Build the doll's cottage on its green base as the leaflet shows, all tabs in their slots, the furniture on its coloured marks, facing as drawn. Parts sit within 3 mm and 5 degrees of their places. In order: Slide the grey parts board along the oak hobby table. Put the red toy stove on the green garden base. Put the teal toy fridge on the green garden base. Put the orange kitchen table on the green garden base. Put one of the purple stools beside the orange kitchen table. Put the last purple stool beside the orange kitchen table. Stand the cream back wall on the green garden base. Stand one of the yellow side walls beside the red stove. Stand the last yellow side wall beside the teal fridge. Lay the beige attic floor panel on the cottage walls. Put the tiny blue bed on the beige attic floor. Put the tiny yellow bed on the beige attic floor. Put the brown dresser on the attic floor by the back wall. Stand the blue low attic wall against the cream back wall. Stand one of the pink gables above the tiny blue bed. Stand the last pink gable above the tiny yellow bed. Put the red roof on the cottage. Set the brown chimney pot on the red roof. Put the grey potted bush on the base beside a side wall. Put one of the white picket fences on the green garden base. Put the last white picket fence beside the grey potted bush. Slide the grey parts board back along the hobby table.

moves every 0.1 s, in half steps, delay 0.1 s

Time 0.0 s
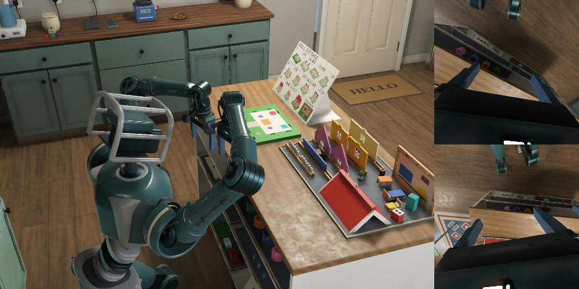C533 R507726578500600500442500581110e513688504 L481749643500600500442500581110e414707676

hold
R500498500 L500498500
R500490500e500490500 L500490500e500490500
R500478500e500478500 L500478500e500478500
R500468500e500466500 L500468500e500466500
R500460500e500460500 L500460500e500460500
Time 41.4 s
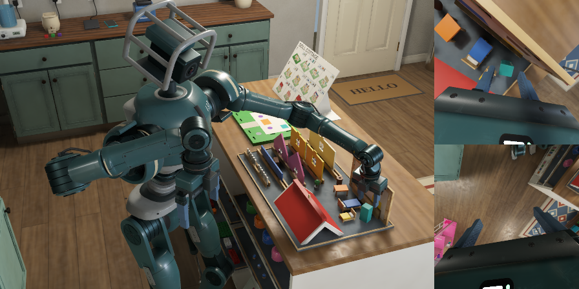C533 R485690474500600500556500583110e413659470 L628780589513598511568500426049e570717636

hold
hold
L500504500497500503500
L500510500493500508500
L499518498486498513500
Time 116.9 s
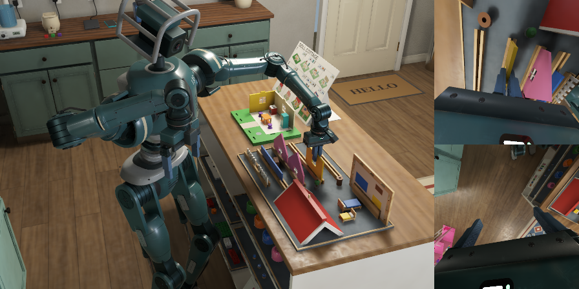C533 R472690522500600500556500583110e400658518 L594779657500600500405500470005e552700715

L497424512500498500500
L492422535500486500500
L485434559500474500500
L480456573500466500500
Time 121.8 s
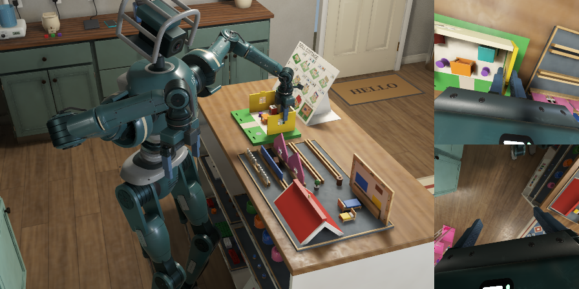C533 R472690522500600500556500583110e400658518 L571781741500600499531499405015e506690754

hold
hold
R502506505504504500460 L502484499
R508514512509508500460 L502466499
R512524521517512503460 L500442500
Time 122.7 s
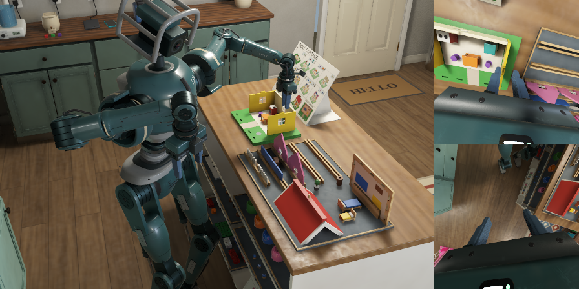C533 R476699530498598521570486570061e403660516 L573759739501600500527499404025e501689756

R517528536528526509500e514512492 L542440442501532502500
R517528536528526509500e511514491 L543462434500538500500
R516526535526526510500e512522488 L542474437500540500500
R515524533525524511500e515522489 L541484440500538500500
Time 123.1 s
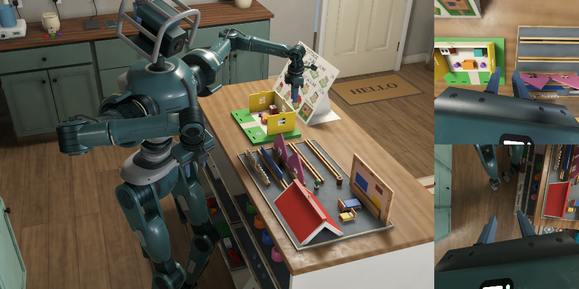C533 R480705539497590543584479550044e406663514 L582749725500600500498500400025e511690753

R515522533525526513500 L541490440500538500500
R515518533526526514500 L538494443500538500500
R514518531526526514500 L536494444500538500500
R513516529524524515500e513526490 L537496446500538500500
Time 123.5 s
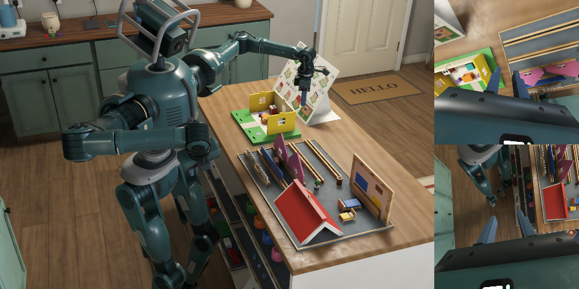C533 R484709545498581559594481529044e409666513 L590747713500600500470500405025e522691748

R512516527523524516500 L537498446500538500500
R514514526523524518500 L537498446499538498500
R514514526523524518500 L535498447499538498500
R513512525523524518500 L536498449500536500500
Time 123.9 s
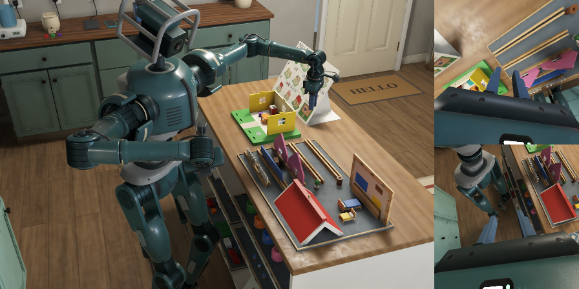C533 R486712550499571571599489512044e411670511 L597747703501600500448500415025e532692741

R514512522522524519500 L535498447500536500500
R515512519522524521500 L536498444500538500500
R515510519521524521500 L537498446500538500500
R515510519522524523500e508522494 L540498442500538500500
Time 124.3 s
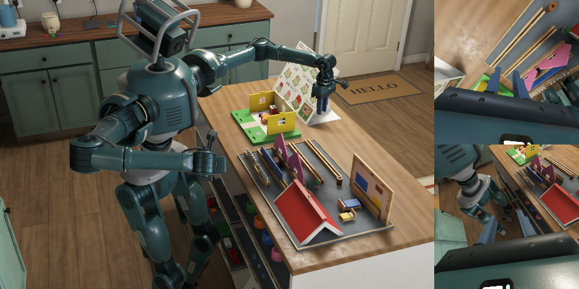C533 R489714555503558581600503494044e413673510 L605747691500600500427500432025e541693732

R515510518522522523500e506520495 L541496440499538498500
R516510515521522521500 L542496437499538498500
R515510513521520521500 L543498434499536498500
R512508512518518520500 L542498437500532500500e540492433
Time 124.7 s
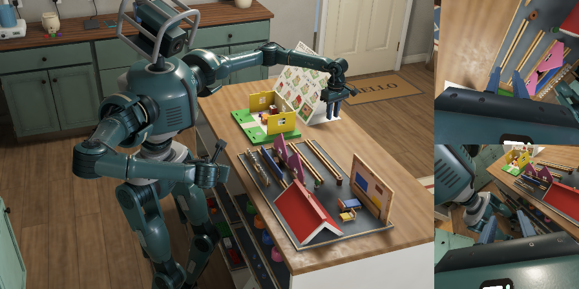C533 R493716558508545589595524480044e414677509 L614746676500600499409500458025e550694719

R510508508515516518500 L540498442502528499500e534492434
R508506507512512512500 L530496455501520497500
R506504504508508507500 L519498469499512498500
L509498487
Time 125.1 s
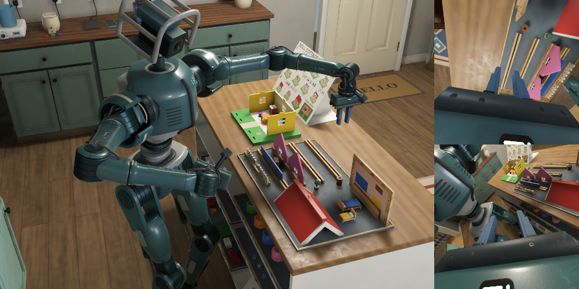C533 R495718559511539591591533475044e415678509 L620746669500600500405500469025e556693708

R500500500501500502500 L505500496
L501500502500500500500
L500500500
B501499500
B504496500
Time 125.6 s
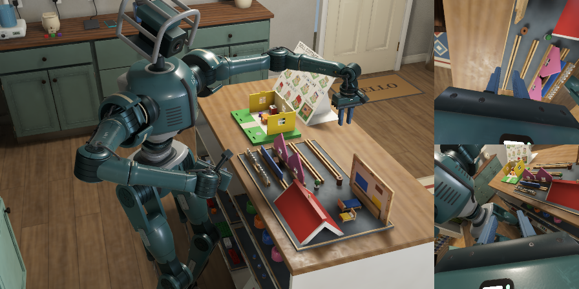C533 R495718559511539592591534475044e415678509 L620746668500600499405500470025e556693707

B510491500
B518485500
B526478500
B532473500
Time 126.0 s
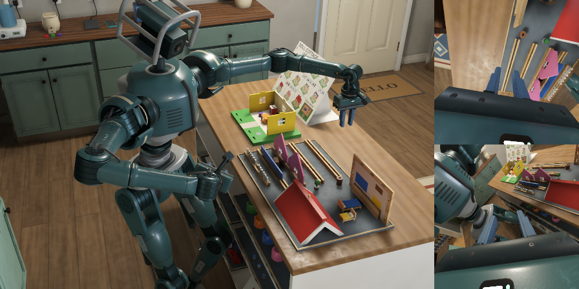C533 R496717553511539591591533475044e418678500 L622745662500600499405500470025e559693699

R501500497 B536468500
B539466499
B541464499
B542465500
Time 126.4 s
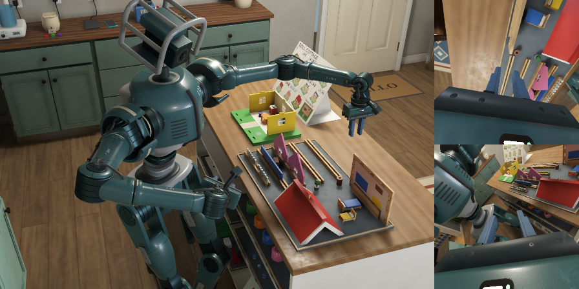C533 R502717533511539592591533475044e423678479 L627745641500600499405500470025e564693678

B540466500
B537468500
B533471500
B528476500
